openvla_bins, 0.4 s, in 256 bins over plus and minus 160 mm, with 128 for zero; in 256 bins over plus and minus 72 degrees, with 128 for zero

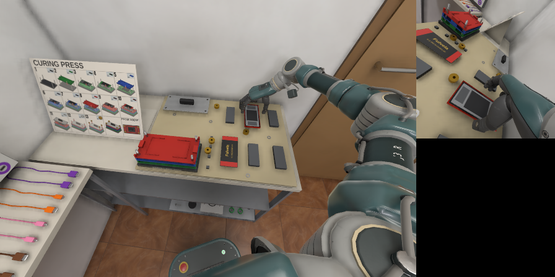R 204 -127 734, -2 59 80, -99 -10 5, 80, tips 15 -1 124, 23 94 125, 7 94 125, -10 40 66, -22 39 59. Base. Head -17 53. Camera 575, 0 -59 -80

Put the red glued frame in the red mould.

129 138 141 128 129 128 208 128 130 128 128 127 128 128 127 128 128 128 128 128 128 128 128 128 128 128 128
